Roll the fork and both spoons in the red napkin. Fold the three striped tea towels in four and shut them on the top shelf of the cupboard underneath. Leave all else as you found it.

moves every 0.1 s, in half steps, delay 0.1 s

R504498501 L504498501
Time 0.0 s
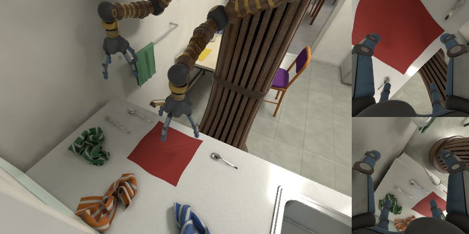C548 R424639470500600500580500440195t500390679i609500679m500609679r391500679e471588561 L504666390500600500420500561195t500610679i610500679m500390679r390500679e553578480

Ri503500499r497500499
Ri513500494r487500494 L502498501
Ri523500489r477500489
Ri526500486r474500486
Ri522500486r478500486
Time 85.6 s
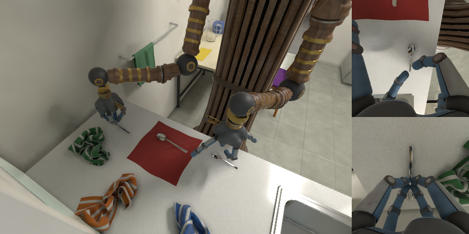C548 R418684411500600500402500481008t500485679i514499679m500512679r487500679e515620448 L556672358500600500475500597020t500520663i646500657m500481663r354500657e637632416

R507478505500480500500r493500500
R505482504500474500500
R505486504501472498500i501500500
R505488504500472500500
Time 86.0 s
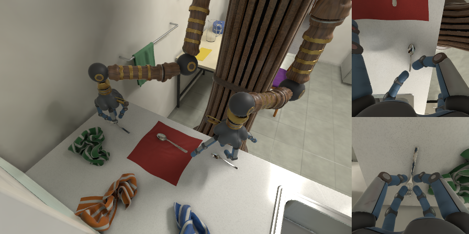C548 R419678412500600500406500465029t500475679i525500679m500524679r476500679e516621450 L556672358500600500475500597020t500520663i646500657m500481663r354500657e637632416

R503490503500470500500
R505490504500472500500
R506488502500472500500
R506488502500472500500
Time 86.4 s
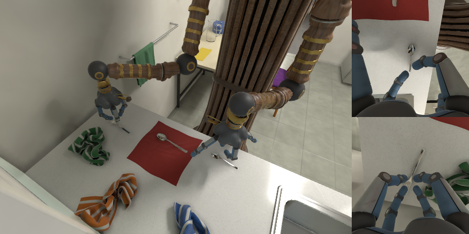C548 R420676412500600500416500445029t500475679i525500679m500524679r475500679e515622452 L556672358500600500475500597020t500520663i646500657m500481663r354500657e637632416

R503488503500472500500
R503488503500472500500
R505490504498472499500
R505490504498474499500
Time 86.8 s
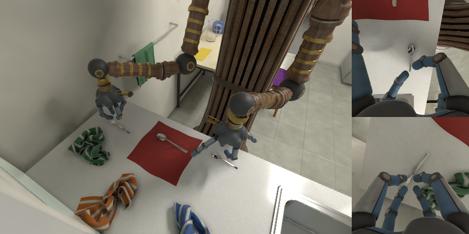C548 R420674412499600500428500430029t500475679i525500679m500524679r475500679e514622454 L556672358500600500475500597020t500520663i646500657m500481663r354500657e637632416

R503490503500478500500
R503492503500482500500
R504494501500488500500
R502494501500494500500
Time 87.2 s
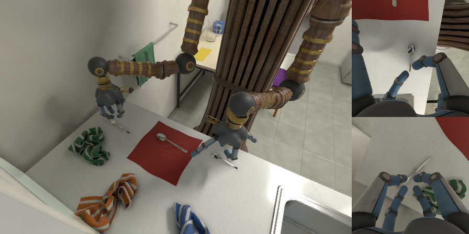C548 R421673413500600500442500418029t500475679i525500679m500524679r475500679e514623455 L556672358500600500475500597020t500520663i646500657m500481663r354500657e637632416

hold
hold
R503500503500500500500
hold
Rt500496501i506500503m500505501r494500503
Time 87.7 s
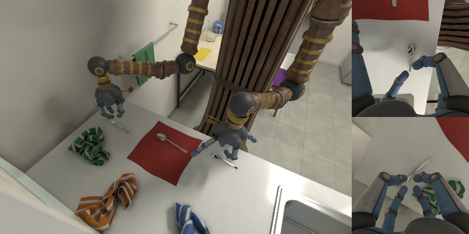C548 R421672413500600500444500417029t500475679i525500679m500524679r475500679e514623455 L556672358500600500475500597020t500520663i646500657m500481663r354500657e637632416

R502498501t500475507i533500509m500525507r468500509
Rt500447508i578500503m500555507r418500502
Rt500429501i599500486m500573501r398500485
Rt500444495i588500472m500563494r410500471
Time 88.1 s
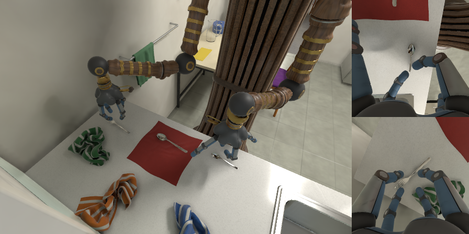C548 R421672413500600500444500417076t500451686i555500688m500546685r445500688e514623455 L556672358500600500475500597020t500520663i646500657m500481663r354500657e637632416

Rt500464491r454500477
Rm500517494r479500485
Rt500493497i510500492r491500492
Rr490500491
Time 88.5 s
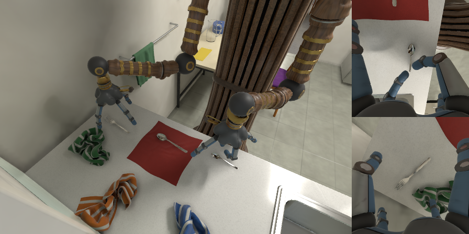C548 R421672413500600500444500417195t500392680i641500662m500608680r362500665e514623455 L556672358500600500475500597020t500520663i646500657m500481663r354500657e637632416

Rr495500496
Rt500509500m500496500r497500497
R502500501t500514500m500490500
R500502500m500488500
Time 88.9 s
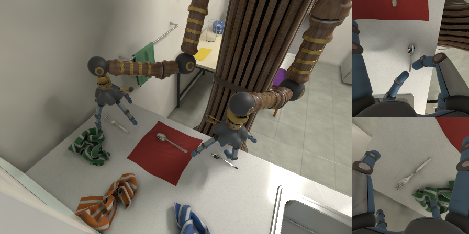C548 R421672413500600500444500417195t500392679i645500658m500609679r356500659e514623455 L556672358500600500475500597020t500520663i646500657m500481663r354500657e637632416

R500506500t500508500m500489500
R500508500t500505500m500489500
R500508500t500505500m500489500
R500506500t500505500m500489500
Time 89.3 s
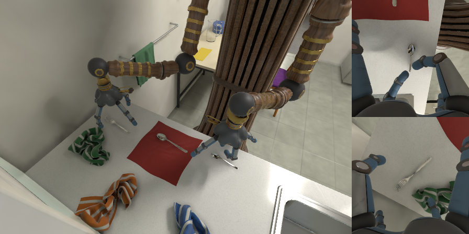C548 R421673412500600500444500417172t500405679i646500658m500596679r355500658e513623455 L556672358500600500475500597020t500520663i646500657m500481663r354500657e637632416

R500506500t500506500m500489500
R501508498t500507500m500489500
R501508498t500508500m500489500e500496489
R500508500t500508500m500489500
